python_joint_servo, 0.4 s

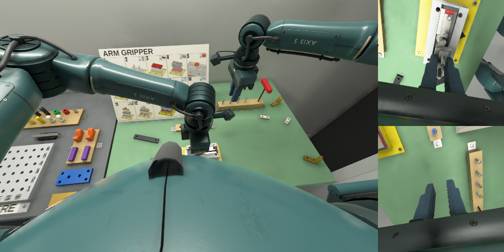R joints 94 45 -100 98 -88 82 -37, 479 -209 183, 0 0 -100, 100 0 0, 20. L joints 89 5 -104 106 -96 77 12, 320 -55 125, 1 0 -100, -100 1 -1, 12. Torso joints 492. Base. Head -6 55. Camera 101 -8 559, 57 -6 -82, -11 -99 0
right.servo_j([1.640, 0.785, -1.745, 1.712, -1.541, 1.439, -0.647])
right.gripper.move(0.020)
left.servo_j([1.545, 0.079, -1.818, 1.849, -1.676, 1.341, 0.203])
left.gripper.move(0.012)
torso.move(0.492)
base.move(0.000, 0.000, 0.000)
head.move(-0.108, 0.958)

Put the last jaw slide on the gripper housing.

right.servo_j([1.636, 0.785, -1.746, 1.713, -1.544, 1.435, -0.646])
left.servo_j([1.552, 0.047, -1.883, 1.901, -1.820, 1.336, 0.335])
left.gripper.move(0.000)
head.move(-0.108, 0.957)
